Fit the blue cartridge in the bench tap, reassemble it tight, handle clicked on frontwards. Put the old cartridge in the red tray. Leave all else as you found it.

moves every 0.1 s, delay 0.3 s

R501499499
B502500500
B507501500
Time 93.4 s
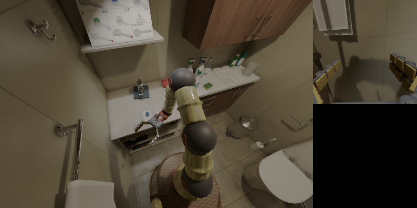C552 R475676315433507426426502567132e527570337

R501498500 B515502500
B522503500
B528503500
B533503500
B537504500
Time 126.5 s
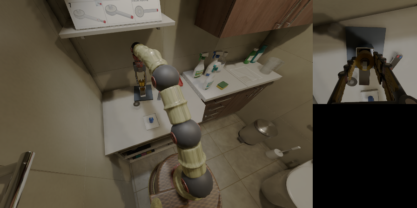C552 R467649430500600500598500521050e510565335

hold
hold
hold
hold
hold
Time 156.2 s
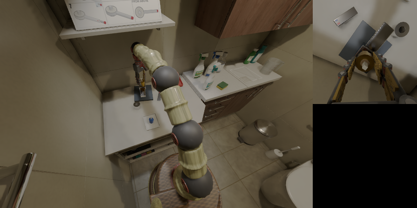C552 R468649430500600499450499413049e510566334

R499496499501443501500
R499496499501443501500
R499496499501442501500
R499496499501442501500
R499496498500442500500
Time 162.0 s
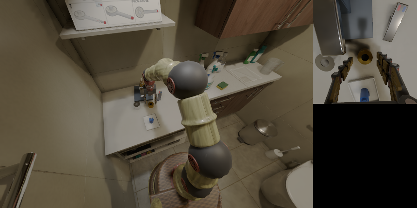C552 R487667393499600503599500511063e523545306

R486454520522499502500
R483464525527500503500
R481472528531500504500
R481477529532499504500
R482482526530499504500
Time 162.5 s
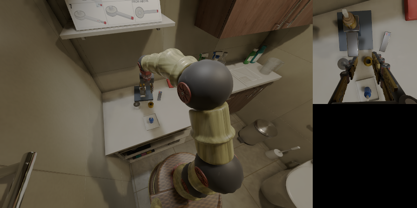C552 R481641402496594534599500512042e527536291

R483485522526499504500
R484490522522499504494
R487497523518499503500
R491507524513499502484
R494516523507500501500
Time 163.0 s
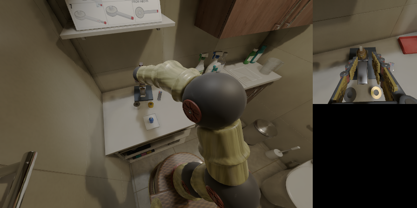C552 R471632416490567574599500513042e528540284

R497518520
R499514516
R501508510
hold
hold
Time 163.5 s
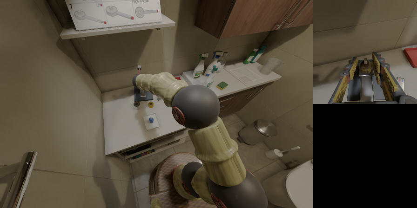C552 R467639427489558581599500514042e524551290

R502498499501500500464
hold
R501499499
hold
hold
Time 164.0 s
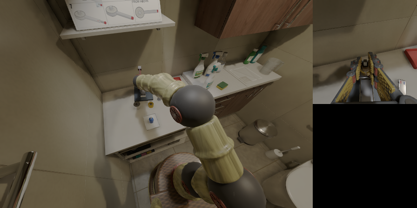C552 R467640429489557581599500514010e524552291

hold
hold
hold
hold
R501491499
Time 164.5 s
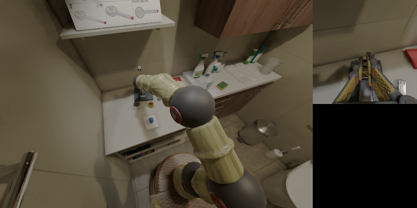C552 R467640428489557582599500514009e524553291

R501483499
R501476499
R502474499
R505472501
R508472502500501500500
R513480505500502500500
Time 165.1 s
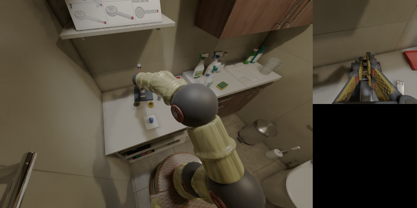C552 R467633428489557582599500514008e524548290

R518491507500503500500
R527501511500505500500
R535505516500507500500
R545511520500508501500
R553515524500510500500
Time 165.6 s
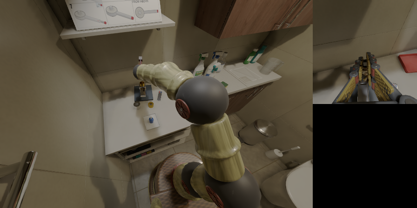C552 R473625431491557582599500511008e526544290

R557518525501510500500
R557519525501511500500
R557519525501511500500
R557518525500511500500
R557519525500511499500
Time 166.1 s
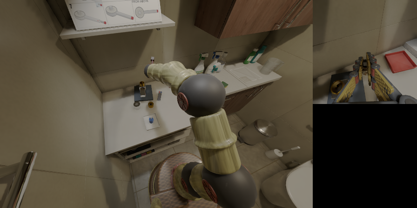C552 R498633443504557582600501495008e529549298

R557518525501511499500
R557519525501511500500
R556519524501510500500
R549522521500509500500
R539525517500508500500
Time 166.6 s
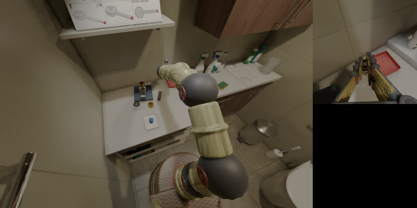C552 R527644457520557579597500476008e534557311

R524528510501505499500
R510529504
R502525499
R500520498
R500515498
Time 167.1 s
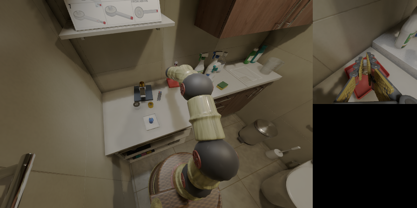C552 R547658466530558576593500464008e537568321

R500510499
R500505499
hold
hold
R500500499499500501510
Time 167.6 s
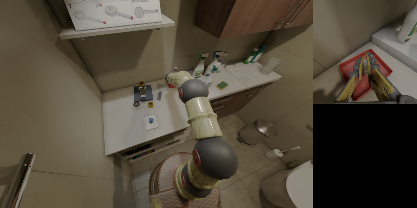C552 R547667466530557576593500464009e537573323

hold
R500500499500500500500
hold
hold
hold
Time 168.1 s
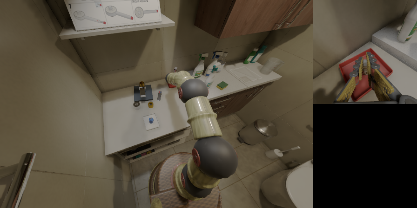C552 R547667466530558576593500463010e537573323

R501494499500500500516
R501485499
R499475496500501501540
R496471490499502502540
R491476480497504504538
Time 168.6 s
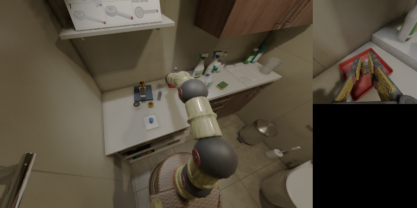C552 R547666466530557576593500464025e537572323

R484486467494507506500
R476496454492509509500
R471499445491511511500
R469500440490513512500
R469500439490513512500
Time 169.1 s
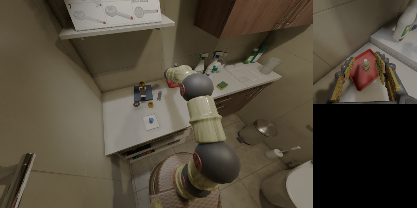C552 R542656456531564571590504456068e534559315

R469501439489513512500
R470501439489513513500
R469501440489513513500
R469501439489513513500
R469500439489512513500
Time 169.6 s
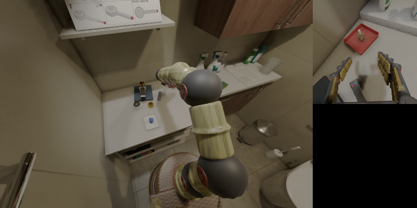C552 R526656426530580552576513436075e531547300

R469500439489512513500
R469500440489513513500
R469500440488513512500
R469500439488513512500
R469500439489512513500
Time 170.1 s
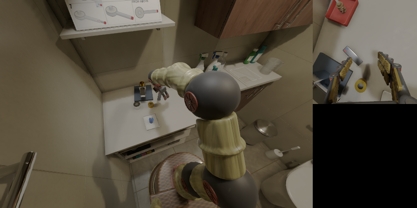C552 R510657395520593532556516419075e531540287

R471500443490512512500
R474500449490511511500
R479503460491508508500
R485508471492506506500
R492511482493504503500
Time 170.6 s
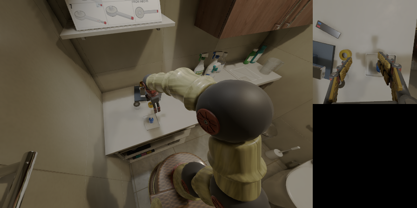C552 R494658365505599512533510406075e534536275

R498513492495502501500
R500511498497500499500
R501505499
hold
Re504519494
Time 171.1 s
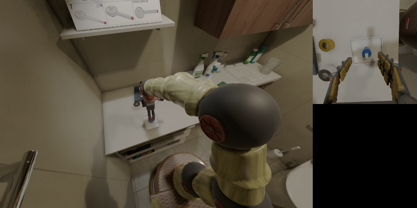C552 R488663354499600501525501403075e533537277

hold
R501503499500499501481
R502510498500498500500
R503515497500497500473
R503518497500496500500
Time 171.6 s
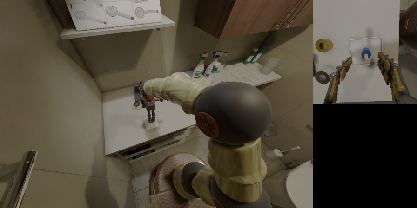C552 R488664354500600500526500403075e532537277

R503517498
R502514498
R501508499
hold
hold
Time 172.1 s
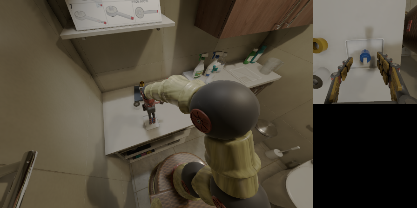C552 R489673353500600500531500405063e531539281

R501498500500500500473
hold
hold
hold
hold
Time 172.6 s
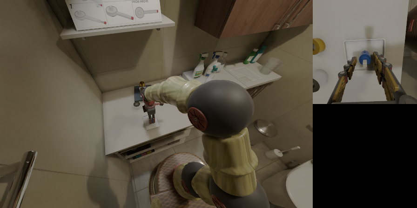C552 R489674353500600500531500405048e530540281

hold
hold
hold
hold
hold
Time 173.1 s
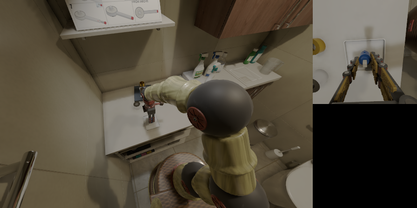C552 R489674353500600500530500405033e530540281

hold
hold
R502489499
R502479499500501501500
R501465499501510501500
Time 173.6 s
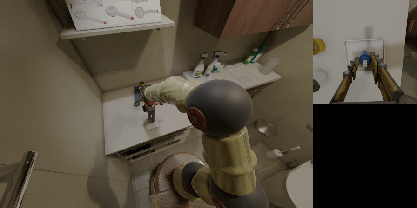C552 R489674353500600500530500405032e530540281

R501456499501521501500
R500449503502529502500
R499450508501534503500
R495457522501535503500
R491467537500535502500
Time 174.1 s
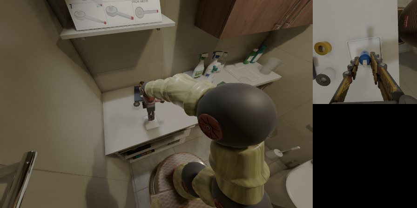C552 R489659353499600502511502401032e535535272

R486479551500532502500
R484486559500530502500
R484490561501528502500
R485491561501527502500
R484491561501527502500
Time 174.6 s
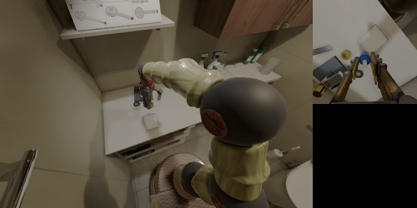C552 R484642371497600504452502413032e531536283

R484491561501527502500
R484492561501527502500
R484492560502527502500
R486492555502524502500
R488493547501521502500
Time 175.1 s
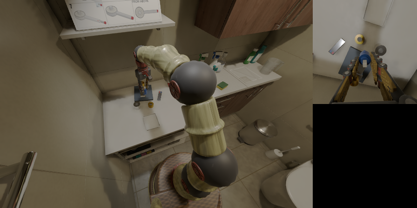C552 R475638403497600505415500447032e520546309

R491496537500517502500
R493499527499512500500
R497504514496507498500
R499508504495503498500
R501507500496500499500
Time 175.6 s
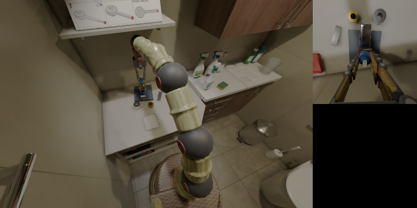C552 R468635428497600506401498483032e513561328

hold
R502497498500500500500
hold
hold
hold
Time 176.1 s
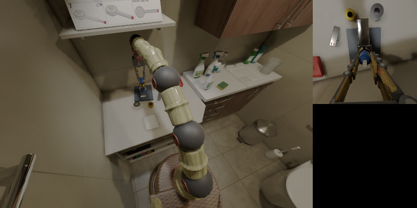C552 R467638430500600500401499487032e511566333

hold
R502499499
R502501500
R502503500
R501503500
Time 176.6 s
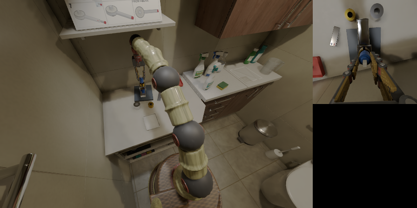C552 R467638430500600500401500487032e511566333

R501503499
R501503498
R502503498
R501504499
R501505499
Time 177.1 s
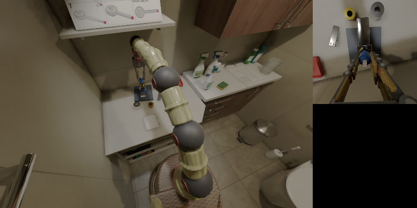C552 R467641431500600500401500487032e511567334

R501504499
R501503499
R501503499
R501503499
R501503499
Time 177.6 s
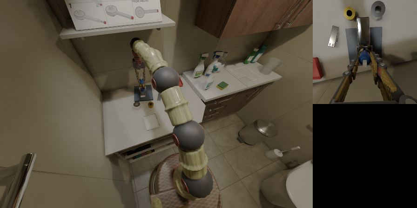C552 R467643431500600500401500487032e510567334

R501503499
R501503499
R501502499
R501503500
R501502500
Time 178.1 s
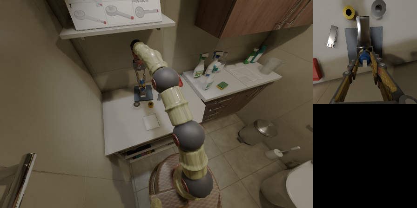C552 R467646431500600500401500487032e510567334

hold
hold
R501498499500500500500
hold
hold
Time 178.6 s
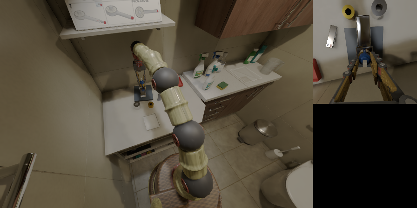C552 R467648431500600500401500487032e510568335

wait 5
R501498499500500500510
hold
hold
hold
hold
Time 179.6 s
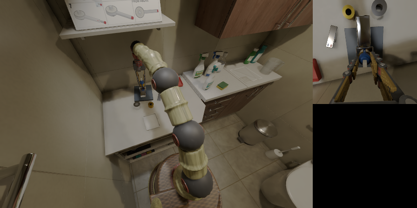C552 R467648431500600499401500487032e510568334

R502498498
hold
hold
R501496499501500501517
R501489500503500502500
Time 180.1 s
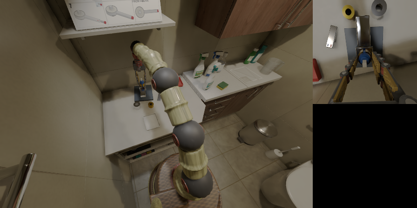C552 R468648430500600500401500487042e510568334

R501480499506500503532
R502474497508497503500
R503473495508491503500
R505480492505482501500
R508489488503473498500
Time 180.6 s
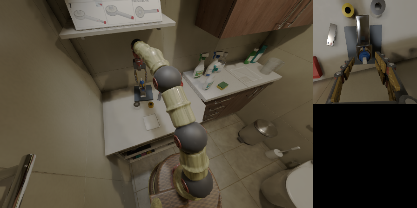C552 R468641430497600507401498486070e513562329

R509496484503464496500
R510495481503458495500
R511494479503455494500
R512495479503454494500
R512497479503454494500
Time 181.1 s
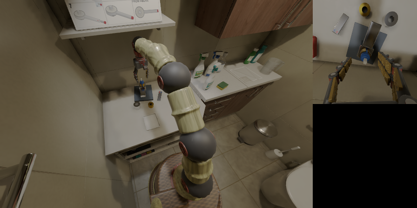C552 R471636424494599512422503437077e517553319

R512498479502454495500
R511500480502454495500
R511502480502454495500
R511505479501453495500
R511507479500453495500
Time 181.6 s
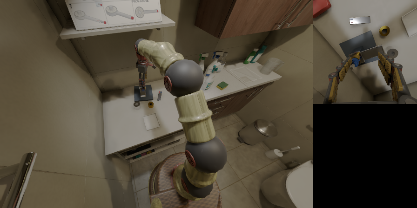C552 R476635414494599512496512401077e522546310

R512510479500454495500
R512512479500454495500
R511513479499454495500
R511515479499455495500
R511518481499458495500
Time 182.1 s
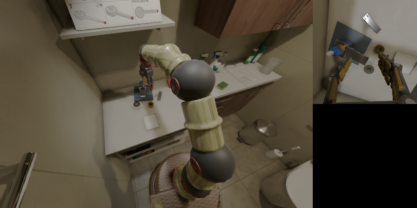C552 R482640403494599508572510432078e525543303

R510520483500464496500
R507522487500472497500
R505523491499480498500
R504523494499488499500
R503525496499492499500
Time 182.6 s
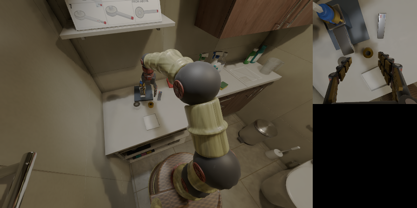C552 R486651395497600504600503495078e526543301

R502528497499494499500
R502531497499496499500
R502526498498498499500
R502516498
R501506499
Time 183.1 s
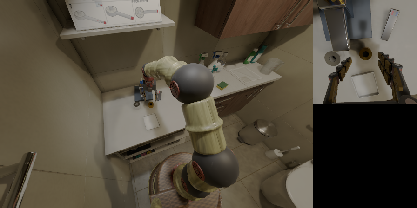C552 R487666393499600502599501511077e524547306

hold
R501498499500500500500
hold
R501500500500500500492
R501507500
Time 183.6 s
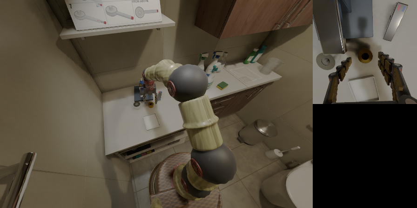C552 R487671392500600500599500512078e523548308

R501514499500500500485
R501519499
R501519500
R501516500
R501511499
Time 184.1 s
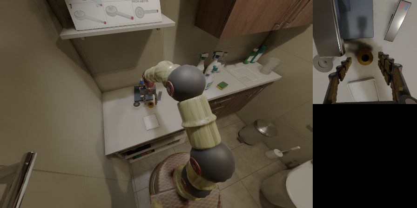C552 R487676393500600500599500512074e522551310

R501504499
hold
R501498499500500500474
hold
hold
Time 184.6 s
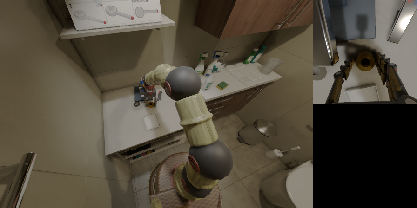C552 R487682393500600500599500512063e521553312

hold
hold
hold
hold
hold
hold
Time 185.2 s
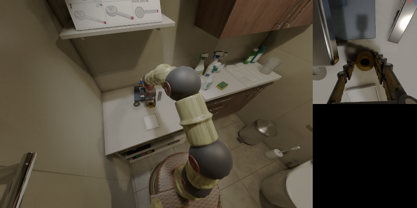C552 R487682393500600500599500512049e521553312

hold
hold
hold
R501489500502500501500
R501478500504500502500
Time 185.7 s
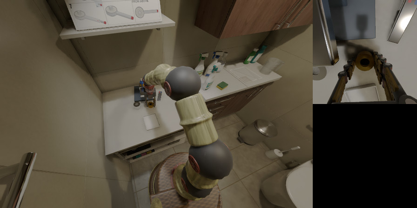C552 R487682393500600500599500512049e521553312

R501465500506500503500
R500456501506500503500
R499446504504500502500
R497440508503499501500
R493440516503499501500
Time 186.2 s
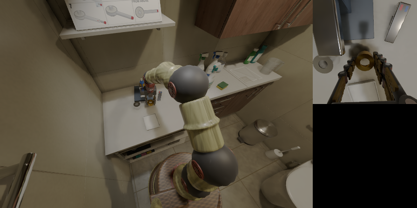C552 R487670393497600507599503512049e524546304

R488444525505498502500
R482453537508498503500
R477463545510497504500
R475472548510497504500
R476477547511497504500
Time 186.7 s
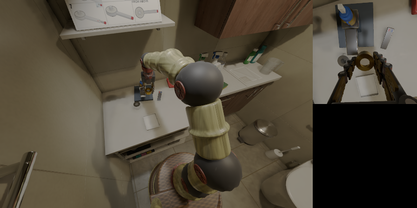C552 R481641404493598516599504514049e525542301

R480482541510497504500
R484487533507497503500
R489495523502498500500
R494505514495499498500
R498516506488500495500
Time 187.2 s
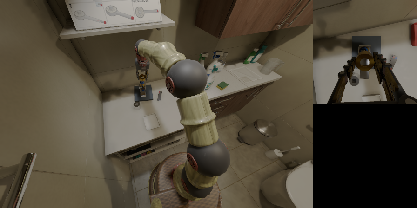C552 R469631427486595530598507521049e521547310

R500521502484500493500
R501522499484500493500
R501518498486500494500
R502513498491500496500
R502509498495500498500
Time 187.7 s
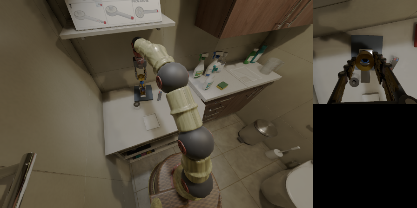C552 R467639430496599510598502521049e513559327

R502504498
hold
R501498499500500500500
R501498499
hold
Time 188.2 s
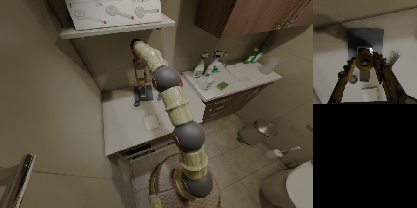C552 R468644430500600500598500520049e511566333

hold
R502500499
R502502499
R502504499
R501504499
